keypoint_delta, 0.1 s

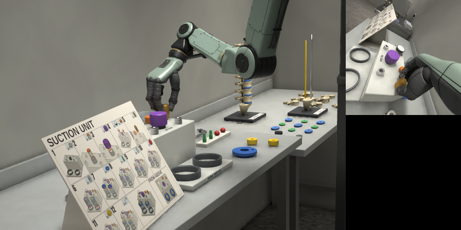R -42 385 1864, -2 100 -2, -81 -3 -58, 22, tips 19 35 148, 31 77 149, 9 76 150, -13 48 80. Base. Camera 568, -1 22 98, 100 4 0

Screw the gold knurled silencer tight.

R501500499502500486497500516t500501500i500501500m500499500r500500500 B500500500
